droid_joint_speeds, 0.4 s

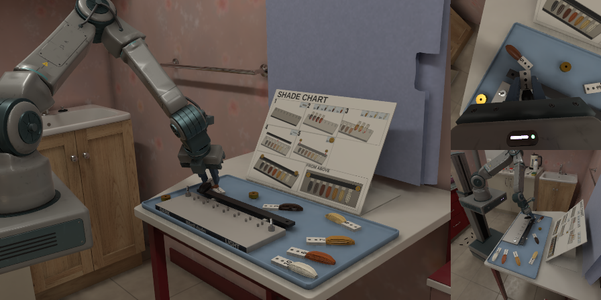R joints -42 55 -52 126 -67 -58 -130, 552 68 72, 42 35 -84, 64 -77 0, 23. Torso joints 542. Base. Camera -50 -1037 510, 49 83 -27, 85 -52 -5

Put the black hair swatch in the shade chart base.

[-0.44, -0.07, 0.04, 0.53, 0.94, 0.45, 0.35, 0.88, -0.002, 0.000, 0.000, 0.000]
